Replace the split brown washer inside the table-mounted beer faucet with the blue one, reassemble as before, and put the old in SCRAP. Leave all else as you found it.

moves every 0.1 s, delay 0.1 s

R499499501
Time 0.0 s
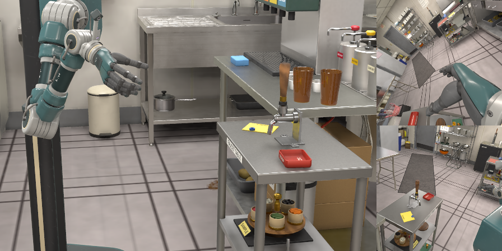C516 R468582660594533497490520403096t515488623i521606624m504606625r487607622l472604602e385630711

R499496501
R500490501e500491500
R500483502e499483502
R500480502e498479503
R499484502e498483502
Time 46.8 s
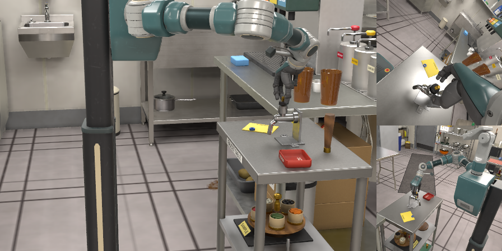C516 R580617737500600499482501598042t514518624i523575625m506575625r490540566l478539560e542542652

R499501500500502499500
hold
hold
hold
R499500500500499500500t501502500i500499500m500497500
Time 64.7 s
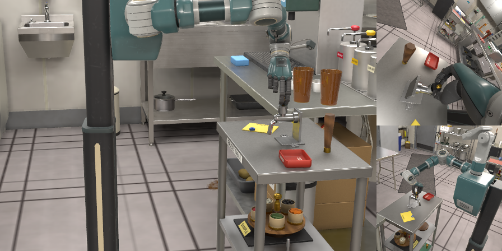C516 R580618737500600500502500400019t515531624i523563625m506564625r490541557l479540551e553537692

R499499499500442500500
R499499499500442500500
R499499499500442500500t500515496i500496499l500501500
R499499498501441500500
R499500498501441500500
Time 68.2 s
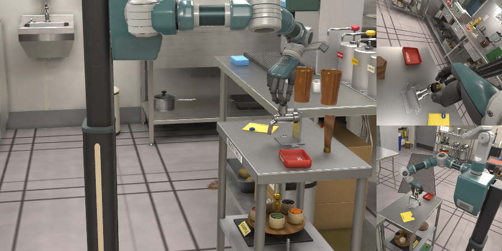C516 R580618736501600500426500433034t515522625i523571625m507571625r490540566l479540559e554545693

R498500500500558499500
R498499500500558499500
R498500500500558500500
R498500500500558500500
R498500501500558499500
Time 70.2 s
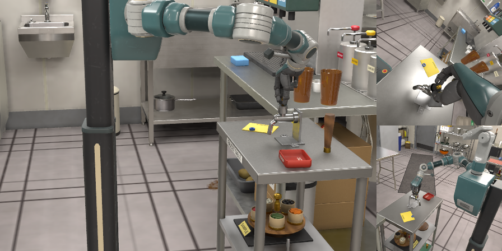C516 R579618736500600500481500598022t515528625i523564625m507565625r490540566l479540559e541545651

R499500501499466500500t501510497i499495499m499494498r500500497l500500498
R500500501499451500500t501514496i499493498m499492497
R500499501500443500500i499493498r500500497l501500497
R500499501500441500500i499492498m500492497r500500497
R500499501500441500500r500500497l501500498
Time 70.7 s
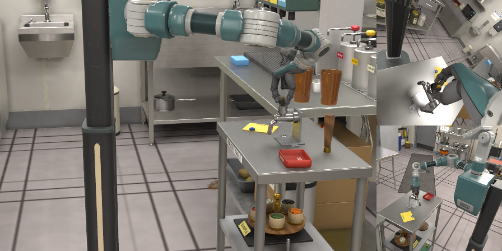C516 R580618736500600500418500557019t516530624i524563625m506564625r490540563l479540557e550551670

R500499501499442500500r500500497l500500498
R500499501499442500500r500500497l500500498
R500499501499441500500e502491539
R499499501500441500500t500513496r500501497l500501498
R499499501500442499500
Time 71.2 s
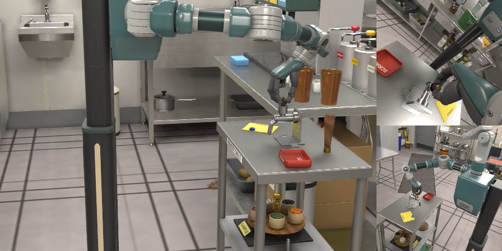C516 R579618736500600500406500467018t516530624i524562626m506563625r490540559l479540554e553549688

R499499501500442499500
R499499501499441499500r499501499l500501498
R499499501499441500500
R499499501500442500500e498476491
R499499500500442500500r500502499
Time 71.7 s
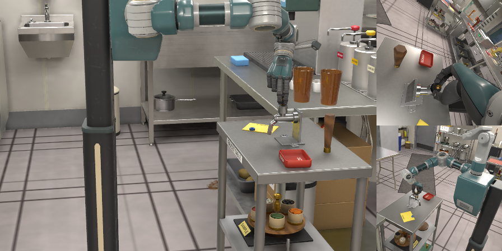C516 R580618736500600500482500402018t515529624i524562625m506563625r490541557l478541551e553542693

R499499500500442500500
R499500500500442500500
R498500500500442501500
R498500499500442501500
R498500499500442501500
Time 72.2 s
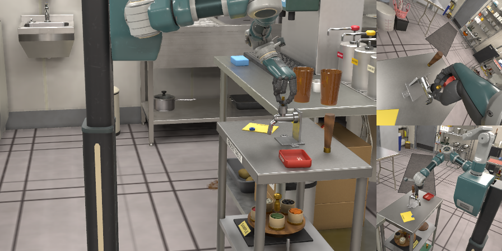C516 R580618737500600500576500435018t515529624i524561625m506563625r490543556l478542551e551531681

R498499499501442500500e486489455
R498499500501442501500e484497451
R498499500501443501500e483503453
R499499499501447501500
R499498499501465500500
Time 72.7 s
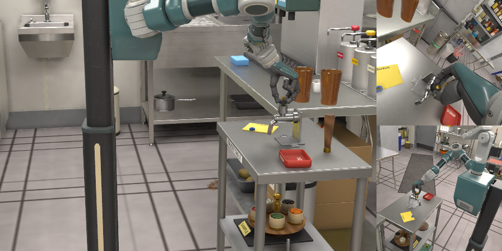C516 R579617736500600499591500542018t515530624i524563626m506563625r490543556l478542551e541526655

R500498500501486500500
hold
R500500500
R500500500500501500500
hold
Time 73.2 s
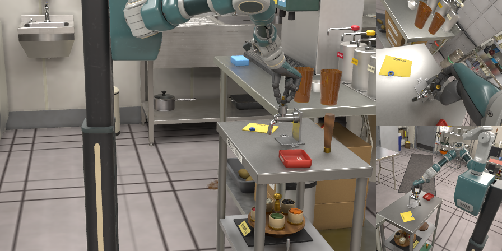C516 R579617736500600500580500561018t515530624i524562626m506564625r490543556l478542551e540524654

R499496500
R499489500e497501495
R500482501t501512497i498491497e495501491
R500479503e496502491
R502482511e501501501
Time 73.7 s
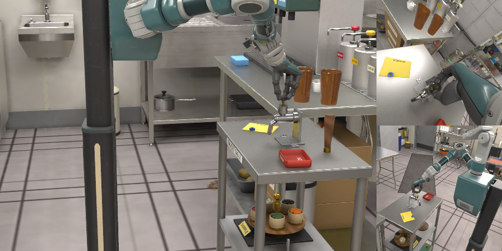C516 R579613736500600500580500560018t515530624i524562626m506564625r490543556l478542551e539525652

R505490523
R508497537
R511501547
R513502552500502500500
R513502552500505499500
